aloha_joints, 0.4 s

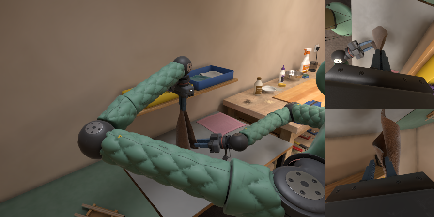R joints 64 43 -89 137 -9 -62 80, 637 20 190, 82 51 -24, -53 85 0, 28. L joints 100 38 -80 112 103 -101 -14, 680 80 402, 0 0 -100, 100 0 0, 4. Torso joints 654. Camera -49 678 856, 75 -50 -43, -57 -82 -6
[1.744, 0.658, -1.400, 1.947, 1.792, -1.770, -0.247, 0.03, 1.119, 0.758, -1.553, 2.389, -0.155, -1.090, 1.398, 0.26, 0.654]

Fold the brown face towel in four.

[1.743, 0.659, -1.400, 1.949, 1.791, -1.769, -0.249, 0.00, 1.128, 0.738, -1.559, 2.354, -0.154, -1.076, 1.405, 0.26, 0.655]
